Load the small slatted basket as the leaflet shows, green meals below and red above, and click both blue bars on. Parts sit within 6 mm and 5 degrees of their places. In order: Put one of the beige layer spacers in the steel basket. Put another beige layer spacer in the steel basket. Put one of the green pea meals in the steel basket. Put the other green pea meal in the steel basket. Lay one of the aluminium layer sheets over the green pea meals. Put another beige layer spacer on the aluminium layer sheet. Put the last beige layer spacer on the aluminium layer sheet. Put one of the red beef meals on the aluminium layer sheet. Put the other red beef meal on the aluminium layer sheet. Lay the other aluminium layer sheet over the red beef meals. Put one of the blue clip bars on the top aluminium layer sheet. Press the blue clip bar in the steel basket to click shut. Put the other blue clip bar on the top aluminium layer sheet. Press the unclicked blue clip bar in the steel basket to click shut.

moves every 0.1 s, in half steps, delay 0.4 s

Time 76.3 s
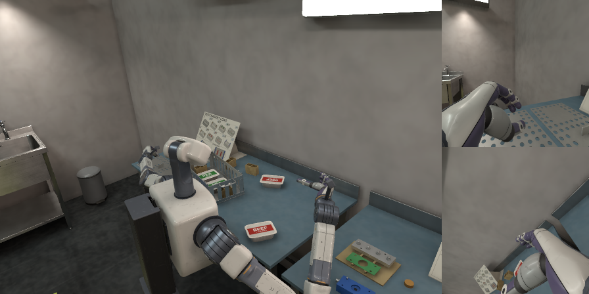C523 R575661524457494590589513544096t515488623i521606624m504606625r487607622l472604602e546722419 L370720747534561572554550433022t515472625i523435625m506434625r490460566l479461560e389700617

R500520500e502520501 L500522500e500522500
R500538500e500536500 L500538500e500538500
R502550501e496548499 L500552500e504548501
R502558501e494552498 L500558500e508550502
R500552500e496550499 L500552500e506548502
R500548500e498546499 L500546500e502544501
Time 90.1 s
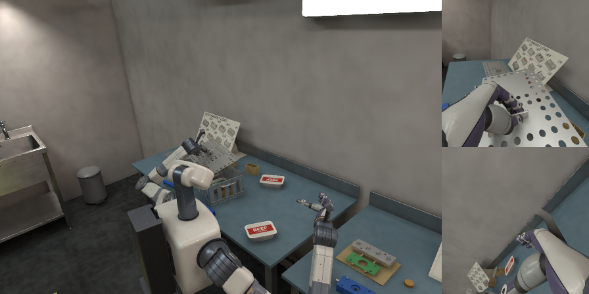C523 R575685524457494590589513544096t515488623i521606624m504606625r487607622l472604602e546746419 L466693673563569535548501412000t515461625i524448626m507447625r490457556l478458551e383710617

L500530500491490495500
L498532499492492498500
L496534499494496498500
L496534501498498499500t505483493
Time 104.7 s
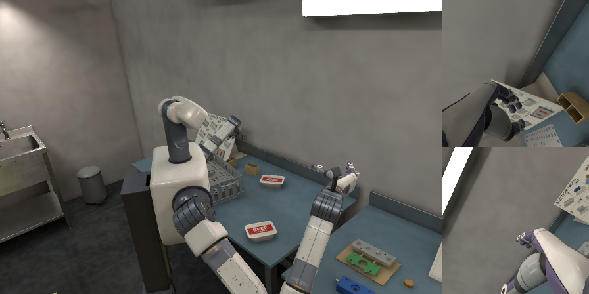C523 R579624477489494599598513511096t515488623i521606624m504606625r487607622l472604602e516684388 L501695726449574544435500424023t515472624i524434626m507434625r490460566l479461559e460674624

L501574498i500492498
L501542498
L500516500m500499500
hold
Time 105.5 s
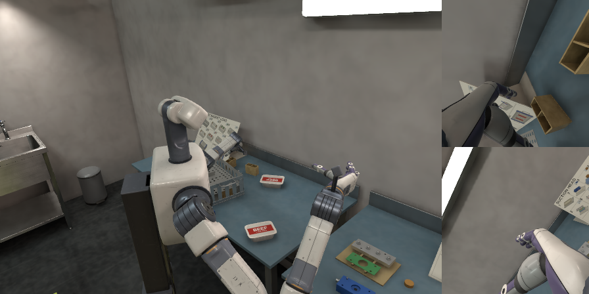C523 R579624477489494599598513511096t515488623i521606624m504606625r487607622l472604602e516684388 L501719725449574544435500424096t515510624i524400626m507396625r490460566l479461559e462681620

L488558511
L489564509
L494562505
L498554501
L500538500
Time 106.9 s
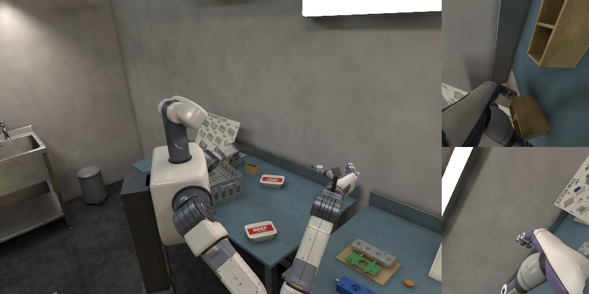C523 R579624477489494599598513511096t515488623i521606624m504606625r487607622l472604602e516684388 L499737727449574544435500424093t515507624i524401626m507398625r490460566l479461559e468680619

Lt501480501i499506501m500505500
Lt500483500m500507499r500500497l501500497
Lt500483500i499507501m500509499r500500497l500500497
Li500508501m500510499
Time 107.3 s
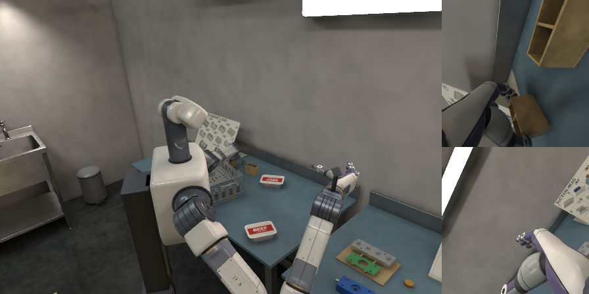C523 R579624477489494599598513511096t515488623i521606624m504606625r487607622l472604602e516684388 L499737727449574544435500424078t515501624i524406625m506408625r490460566l479461559e468680619

Lt500484500r500500497l500500498
Lr500500497l500499498
hold
L500494500r500499497l500499498
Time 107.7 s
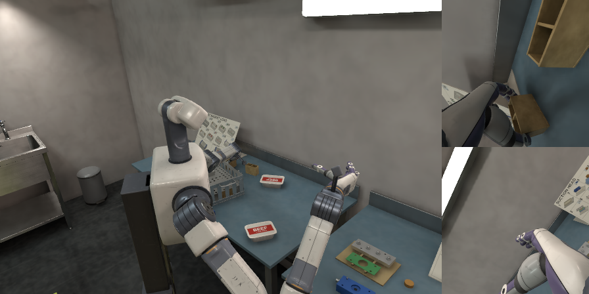C523 R579624477489494599598513511096t515488623i521606624m504606625r487607622l472604602e516684388 L499737727449574544435500424075t515497625i523406626m507407625r490460561l479461555e468680619

L499466502500504500500
L498432501500508500500
L494402498500512500500r499499499l500499499
L492390493498514499500
L482388490498514499500
L469390484500514500500r500498499l500499499
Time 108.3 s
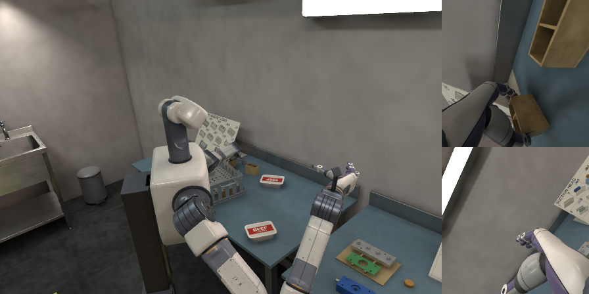C523 R579624477489494599598513511096t515488623i521606624m504606625r487607622l472604602e516684388 L499733728450574545434500425075t515497625i524407626m507407625r490459557l479459552e464681619

L449404474499516502500
L431420466499516502500
L412444458500516500500e415526470
L401468453498514499500
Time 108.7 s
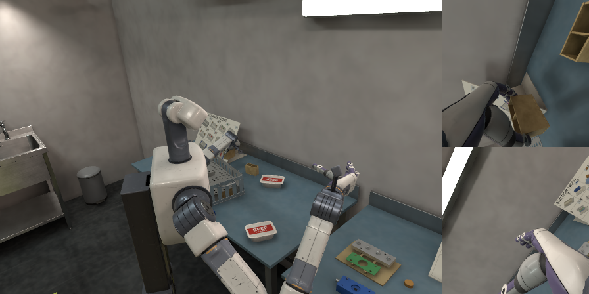C523 R579624477489494599598513511096t515488623i521606624m504606625r487607622l472604602e516684388 L497715727454575548428500431075t515497625i524407626m507407625r490458557l478459552e454680621

L393486453498514499500
L390492456499514502500
L386498461499514502500
L389502468499514502500
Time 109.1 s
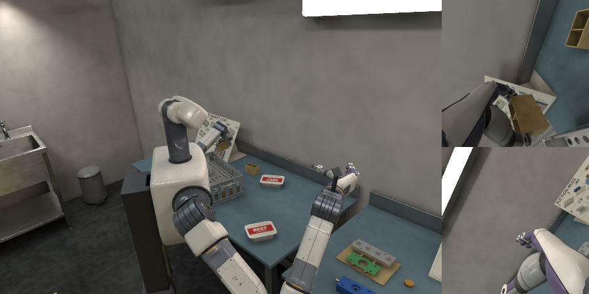C523 R579624477489494599598513511096t515488623i521606624m504606625r487607622l472604602e516684388 L483698719460574554420500440075t515497625i524407626m507407625r490457556l478458551e433684616

L400508480500512500500
L418508489500510500500
L451506495
hold
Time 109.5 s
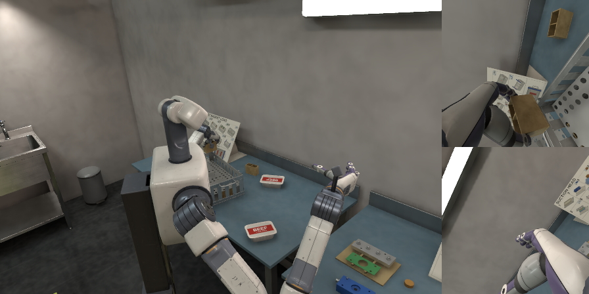C523 R579624477489494599598513511096t515488623i521606624m504606625r487607622l472604602e516684388 L462696711466574558414500449075t515497625i524407626m507407625r490457556l478458551e418689606

hold
hold
L500500500
L500516500
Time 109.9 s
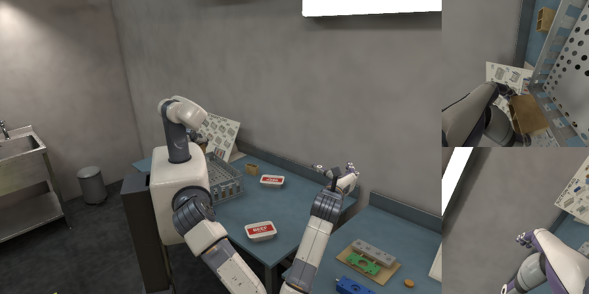C523 R579623477489494599598513511096t515488623i521606624m504606625r487607622l472604602e516684388 L448697709469574560411500454075t515497625i524407626m507407625r490457556l478458551e412689601

L500544500502502501500
L501570498
L501580498
L501574498
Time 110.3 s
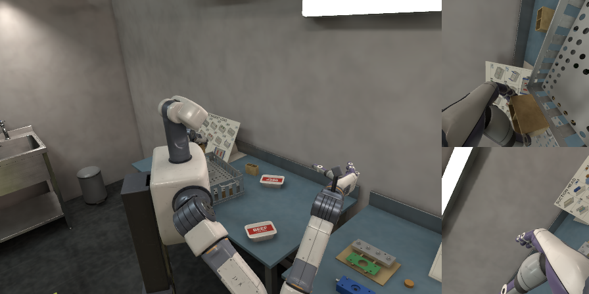C523 R579624477489494599598513511096t515488623i521606624m504606625r487607622l472604602e516684388 L448697709469574560411500454075t515497625i524407626m507407625r490457556l478458551e412690601

L501556498501500498500
L500538500
L501530498
L501524498t501492500i500504500m500505500
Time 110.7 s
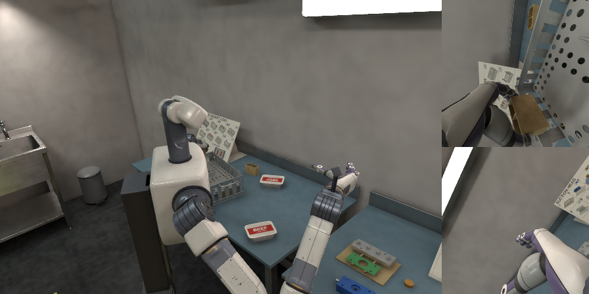C523 R579624477489494599598513511096t515488623i521606624m504606625r487607622l472604602e516684388 L448710709469574560411500455075t515497625i524407626m507407625r490457556l478458551e413694597

L500512500t501500500i500501500m500501500
Lt500502500i500498500m500498500
Lt500504500i500495500m500495500
Lt499510499i500493500m500489500r500501502l500501501
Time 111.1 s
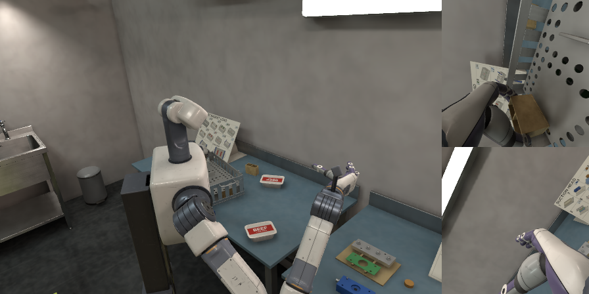C523 R579624477489494599598513511096t515488623i521606624m504606625r487607622l472604602e516684388 L448718708470574560411500455075t515497625i524407626m507407625r490457556l478458551e414696595

Lt499511499r500504504l501502505
Li500495499r500501505l500501503
Lr500501503l501502505
Lr500499505l500500503
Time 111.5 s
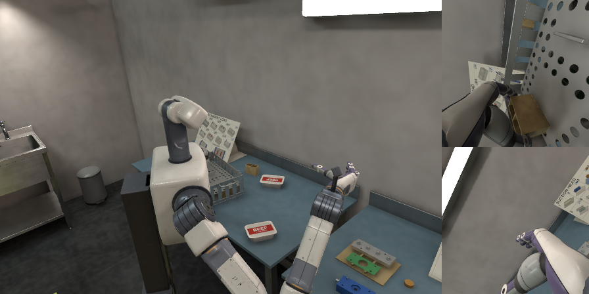C523 R579624477489494599598513511096t515488623i521606624m504606625r487607622l472604602e516684388 L448719708470574560411500455080t516500625i524404626m507405625r490457556l478458551e414696595

hold
Ll500500502
L502500501r500500502
hold
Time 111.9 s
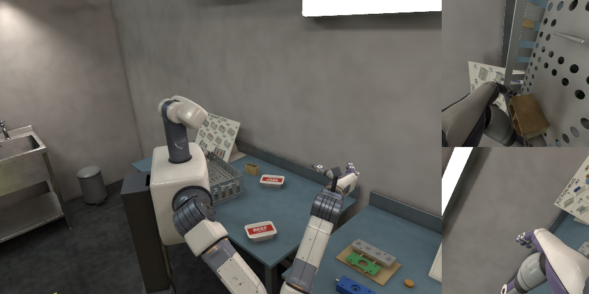C523 R579624477489494599598513511096t515488623i521606624m504606625r487607622l472604602e516684388 L448719708470574561411500455096t515511624i524397625m507395625r490459561l478460556e414696595

L504500501r500501501l501500501
Lr500501501
hold
Ll500501501
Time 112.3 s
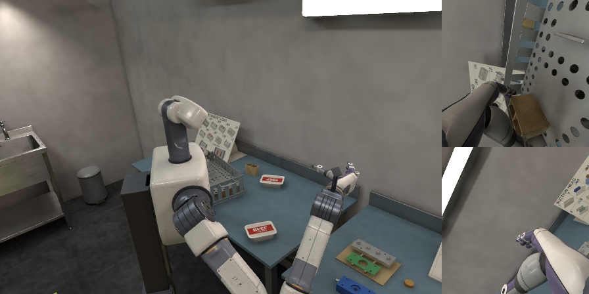C523 R579624477489494599598513511096t515488623i521606624m504606625r487607622l472604602e516684388 L448719708470574561411500455096t515511623i524396625m507395625r490459564l478460558e414696595

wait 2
L500476500
L502454501m500501500
L507442504496492499500
L515450507489482495500
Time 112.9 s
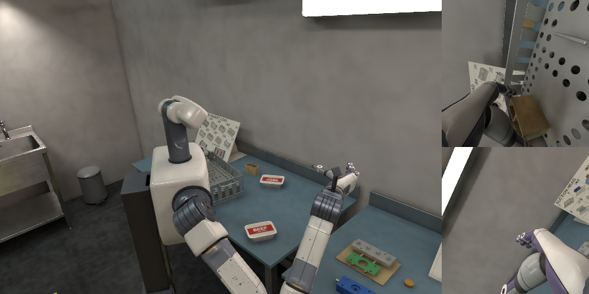C523 R579624477489494599598513511096t515488623i521606624m504606625r487607622l472604602e516684388 L449719709470574561411500455096t515511623i524396625m507395625r490460566l479461560e415696595

L531460514484474491500
L544476520483468488500
L550488522481464486500
L552496522481464486500
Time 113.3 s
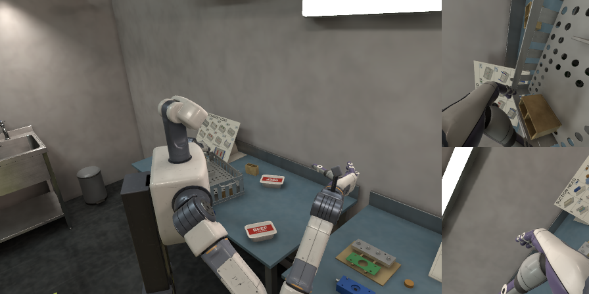C523 R579623477489494599598513511096t515488623i521606624m504606625r487607622l472604602e516684388 L450710709468576557413500450096t515511623i524396625m507396625r490460566l478461560e415694599

L552500520484464485500
L552502520484466483500
L550504520485466481500
L550506522487466481500
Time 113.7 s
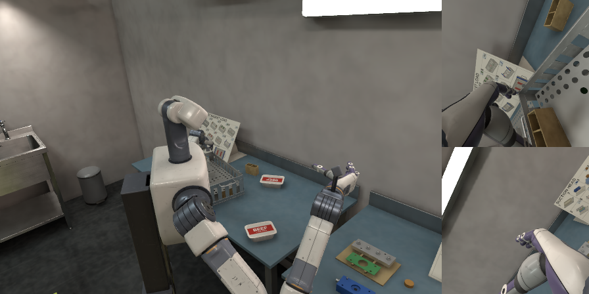C523 R579624477489494599598513511096t515488623i521606624m504606625r487607622l472604602e516684388 L459707712464585538427500432096t515511623i524396625m507396625r490460566l478461560e426690608

L550508520489466482500
L551508518489466480500
L550506513490466478500
L550506509492464479500
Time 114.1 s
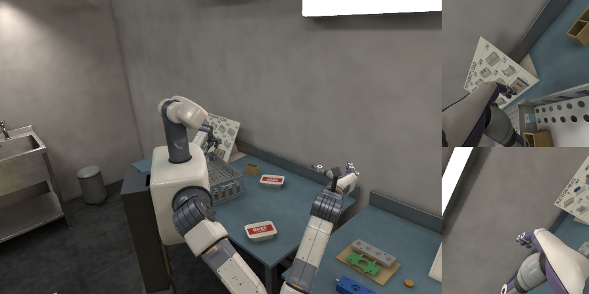C523 R579624477489494599598513511096t515488623i521606624m504606625r487607622l472604602e516684388 L468708715467592523443500418096t515511623i524396625m507396625r490460566l478461560e435687614

L551508505492464479500
L551508503494466477500
L551508499496466478500
L549510496499466477500
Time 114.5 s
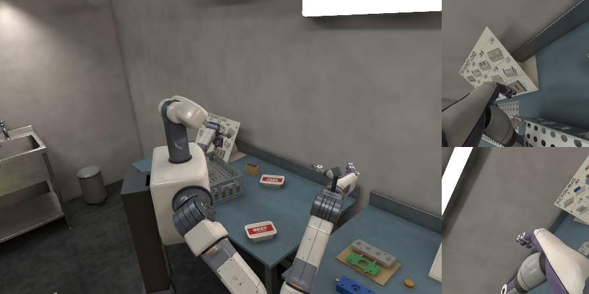C523 R579624477489494599598513511096t515488623i521606624m504606625r487607622l472604602e516684388 L480710718478597507467500406096t515511623i524396625m507396625r490460566l478461560e449682619

L550510492499466477500
L550510488499466477500
L548508486501466477500
L547510483503466478500
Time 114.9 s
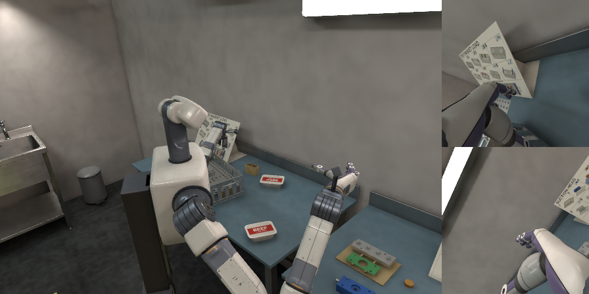C523 R579624477489494599598513511096t515488623i521606624m504606625r487607622l472604602e516684388 L490712718493600501491500400096t515511623i524396625m507396625r490460566l478461560e458681620

L548510481505466478500
L546510479505466478500
L545510476505464476500
L546510474507464477500
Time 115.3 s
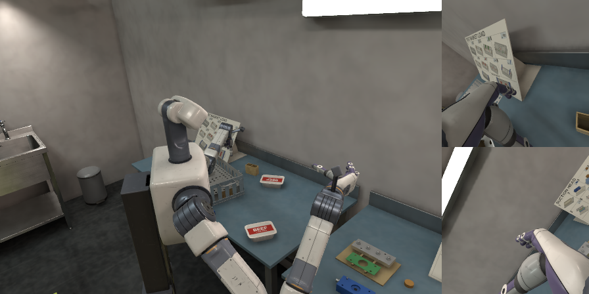C523 R579624477489494599598513511096t515488623i521606624m504606625r487607622l472604602e516684388 L499713716507600501512500401096t515511623i524396625m507396625r490460566l478461560e464683618

L546512472508466480500
L547510470510466480500
L545510470512466481500
L544510467514464481500
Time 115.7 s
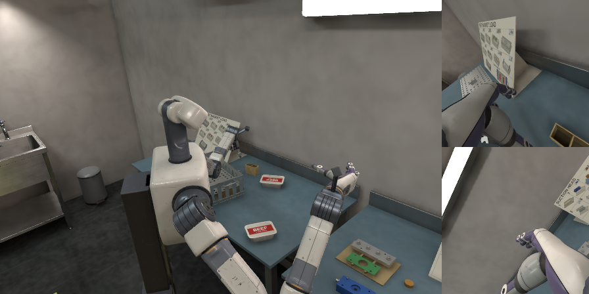C523 R579624477489494599598513511096t515488623i521606624m504606625r487607622l472604602e516684388 L510715711523597509538500408096t515511623i524396625m507396625r490460566l478461560e472689611

L544512465514464481500
L544512465514466481500
L541510469513470485500
L533508475512474489500
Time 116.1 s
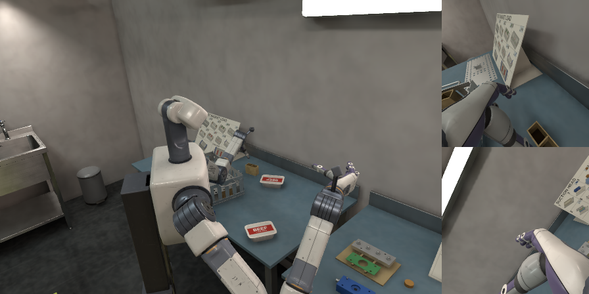C523 R579624477489494599598513511096t515488623i521606624m504606625r487607622l472604602e516684388 L519717706531592521556500417096t515511623i524396625m507396625r490460566l478461560e477693605

L519504485508484494500
hold
hold
hold
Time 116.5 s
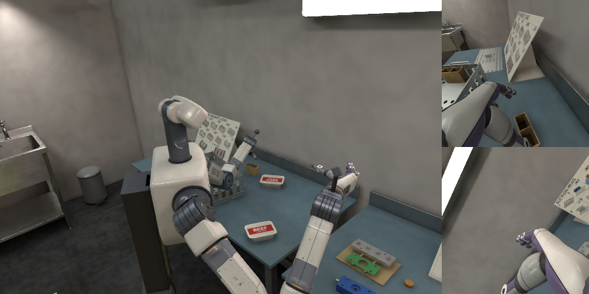C523 R579624477489494599598513511096t515488623i521606624m504606625r487607622l472604602e516684388 L528719700535585539575500434096t515511623i524396625m507396625r490460566l478461560e485697596

hold
L505528506
L510554509
L510566509
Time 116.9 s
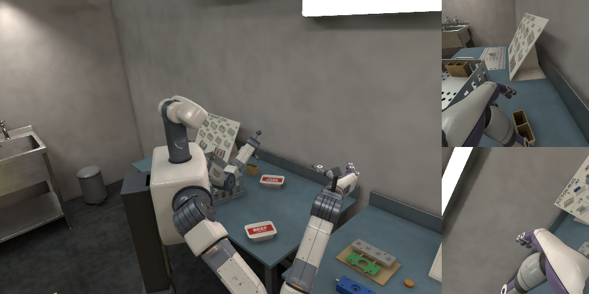C523 R579624477489494599598513511096t515488623i521606624m504606625r487607622l472604602e516684388 L529719699535584542577500436096t515511623i524396625m507396625r490460566l478461560e486697595

L506564508501500498500
L501558504
L500548500
L501528498
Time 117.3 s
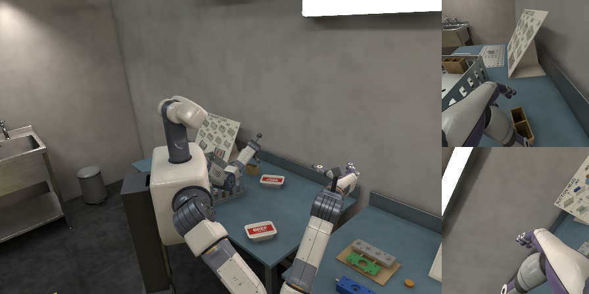C523 R579624477489494599598513511096t515488623i521606624m504606625r487607622l472604602e516684388 L530726700535584541577500436096t515511623i524396625m507396625r490460566l478461560e486697596

hold
hold
Lt500491501i500506501m500506500
Lt500485501i500513500m500512500
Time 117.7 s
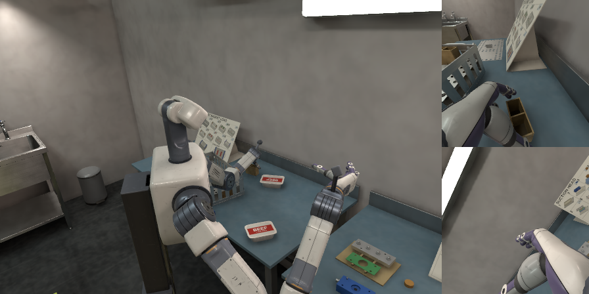C523 R579624477489494599598513511096t515488623i521606624m504606625r487607622l472604602e516684388 L530737701535584542577499436096t515511623i524396625m507396625r490460566l478461560e486697596

Li500512500m500512500
Lt500489500i500510499m500512500
Lt500499500i499500500m499500500
Lt501491501i499502501m499502500r500500498l500500498
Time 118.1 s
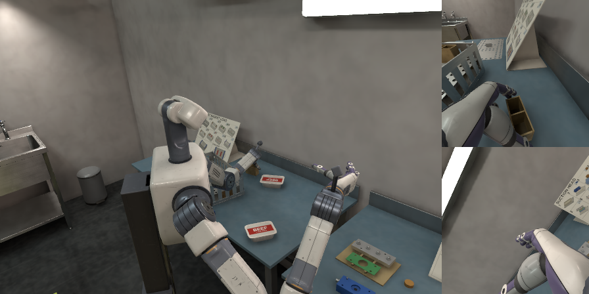C523 R579624477489494599598513511096t515488623i521606624m504606625r487607622l472604602e516684388 L530737701535584542577500436085t515503625i524403626m507402625r490460566l478461560e486697596

Lt501483501i499505501m500504500r500500497l501500497
Lt501482501i500508501m500507500
Lt500482500i500510501m500509500r500500497l501499497
Lt500483500r500500497
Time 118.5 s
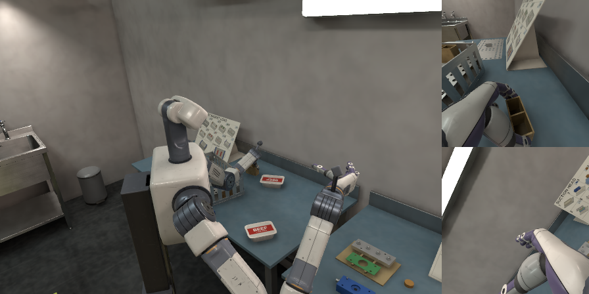C523 R579624477489494599598513511096t515488623i521606624m504606625r487607622l472604602e516684388 L530737701535584542577500436077t515499624i524407625m506407625r490460566l478461559e486697596

Ll501499498
Lr500500497l500500498
hold
Lr500499497l500500498
L499486502500504500500
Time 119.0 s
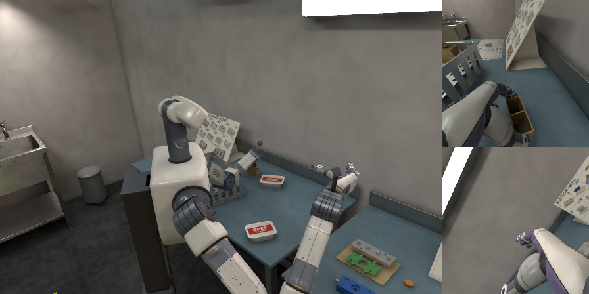C523 R579624477489494599598513511096t515488623i521606624m504606625r487607622l472604602e516684388 L530737701535584542577500436075t515497625i524407626m506407626r490460561l479460555e486697596

L499462502500514500500
L498440501500524500500r499499498l500499498
L496428501500532500500
L492426498500538500500
L491428495500540500500m500509499r500498499l500499499
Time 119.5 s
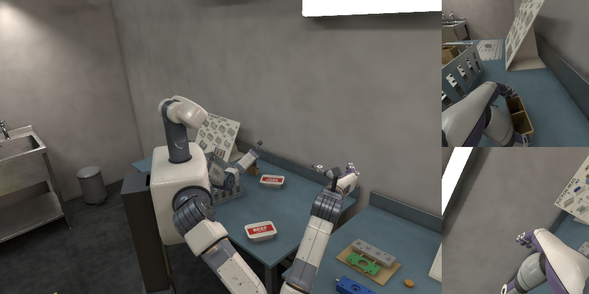C523 R579624477489494599598513511096t515488623i521606624m504606625r487607622l472604602e516684388 L531734701537584540574500433075t515497625i524407626m506407626r490459558l479460553e485697596

L488432490500540500500
L482432482500540500500e451508516
L477438474500540500500e443508514
L471444466500542500500
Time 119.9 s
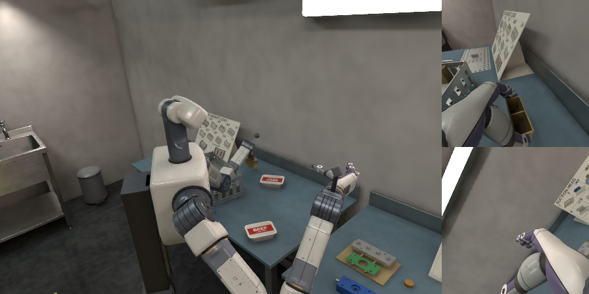C523 R579624477489494599598513511096t515488623i521606624m504606625r487607622l472604602e516684388 L530720700545584530556500417075t515497625i524407626m506407626r490458556l478459551e479700596

L467452458498542499500
L464460453498540499500
L463468451500540500500
L461476450500540500500
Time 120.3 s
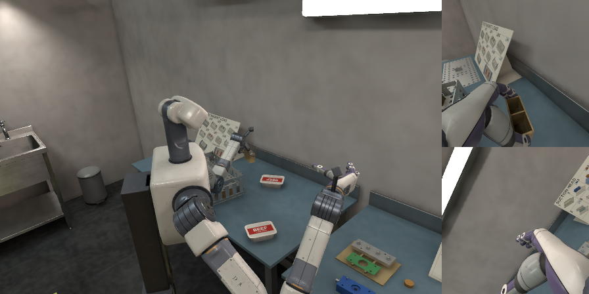C523 R579624477489494599598513511096t515488623i521606624m504606625r487607622l472604602e516684388 L527709696551584519535500406075t515497625i524407626m506407625r490457556l478458550e471701598

L460482448498540499500
L458486445498540499500
L458490445498540499500
L458494445498540499500
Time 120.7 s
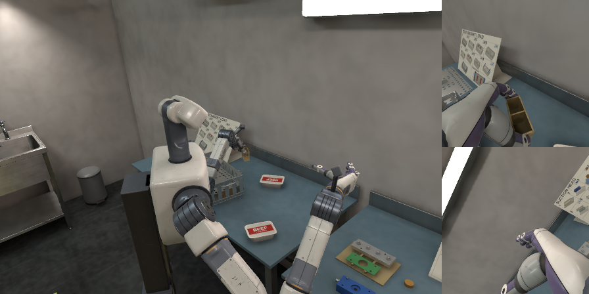C523 R579624477489494599598513511096t515488623i521606624m504606625r487607622l472604602e516684388 L520701686554584504507500400075t515497625i524407626m506407625r490457556l478458550e460703598

L458496445498540501500
L459498443498540501500
L459500443498540499500
L459500443498540499500
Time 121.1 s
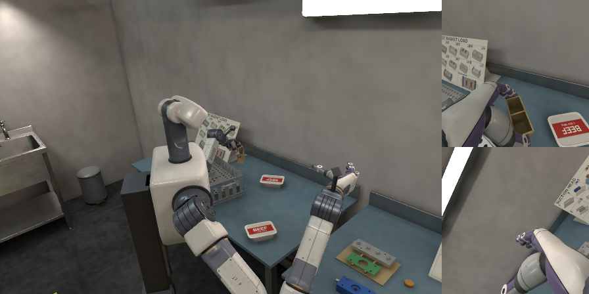C523 R579624477489494599598513511096t515488623i521606624m504606625r487607622l472604602e516684388 L511698673553584487477500403075t515497625i524407626m506407625r490457556l478458550e448705596

L460500446500540500500
L460500446500540500500
L461502444498540499500
L461500444498540501500
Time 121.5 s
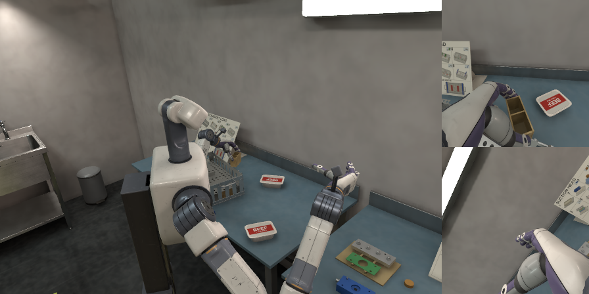C523 R579624477489494599598513511096t515488623i521606624m504606625r487607622l472604602e516684388 L503697663548584475454500411075t515497625i524407626m506407625r490457556l478458550e442706594

L461500444498540501500e445488496
L459500443499540502500e421476497
L462500446500536500500e415470497
L468500455498532499500e430470497
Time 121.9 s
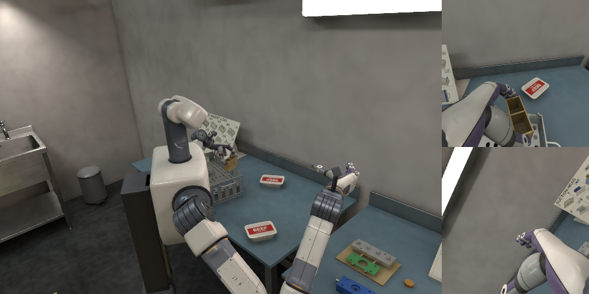C523 R579624477489494599598513511096t515488623i521606624m504606625r487607622l472604602e516684388 L494697650537585462429500430075t515497625i524407626m506407625r490457556l478458550e433706592

L478500468498522499500e452478500
L490500484
hold
L500500500
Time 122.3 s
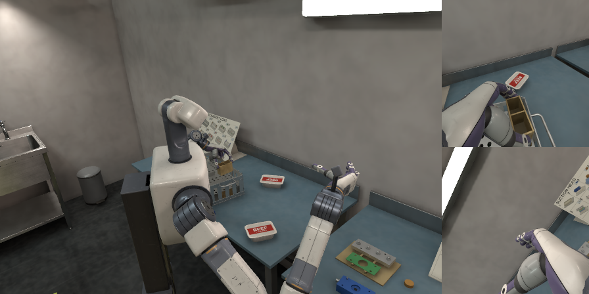C523 R579624477489494599598513511096t515488623i521606624m504606625r487607622l472604602e516684388 L487697640528585455415500447075t515497625i524407626m506407625r490457556l478458550e422702591

hold
hold
hold
L500528500496502499500
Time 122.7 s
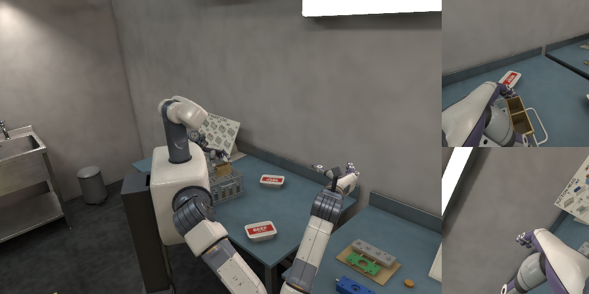C523 R579624477489494599598513511096t515488623i521606624m504606625r487607622l472604602e516684388 L485697637524585453411499454075t515497625i524407626m506407625r490457556l478458550e415700591

L502558499
L502580499496500499500
L501580498498500499500
L498564499
L500546500
